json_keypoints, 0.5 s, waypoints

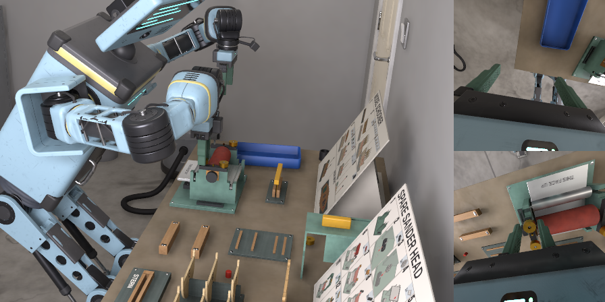R 405 -134 133, 0 1 -100, 2 100 1, 32. L 386 281 211, 0 0 -100, 0 -100 0, 110. Base. Camera 699 -1559 752, -15 91 -38, 98 18 4
{"right": {"points": [405.4, -135.2, 253.0, 404.8, -159.8, 132.7, 405.7, -107.5, 133.4]}, "left": {"points": [385.4, 281.1, 331.0, 385.7, 216.0, 211.1, 385.6, 346.0, 210.9]}, "base": [0.0, 0.0, 0.000]}

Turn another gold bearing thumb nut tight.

{"right": {"points": [404.9, -134.9, 253.0, 428.8, -144.3, 132.9, 381.6, -121.7, 133.1]}, "left": {"points": [385.5, 280.8, 331.7, 385.5, 215.7, 211.8, 385.4, 345.7, 211.7]}, "base": [0.1, 0.2, 0.000]}
